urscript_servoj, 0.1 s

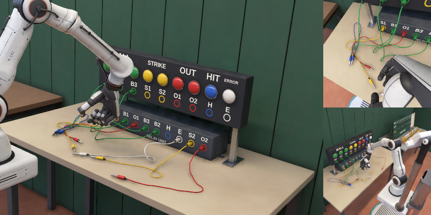R joints 17 21 107 5 75 -41, 497 -1 138, -61 43 -66, 77 11 -63, 24, tips 23 35 155, 23 99 157, 9 61 105, -14 57 94, -30 56 84. Torso joints 523. Base. Camera -699 -1235 755, 78 55 -30, 60 -80 7
servoj([0.2925, 0.3620, 1.8740, 0.0853, 1.3059, -0.7087])
rq_move(210)
set_thumb([0.023, 0.035, 0.155])
set_index([0.023, 0.099, 0.157])
set_middle([0.009, 0.061, 0.105])
set_ring([-0.014, 0.057, 0.094])
set_little([-0.030, 0.056, 0.084])
set_torso([0.523])
set_base([0.000, 0.000, 0.0000])

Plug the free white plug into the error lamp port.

servoj([0.3863, 0.3879, 1.9527, 0.2254, 1.2994, -1.0467])
rq_move(211)
set_thumb([0.024, 0.034, 0.155])
set_index([0.023, 0.098, 0.157])
set_ring([-0.014, 0.058, 0.094])
set_base([0.000, 0.000, -0.0001])
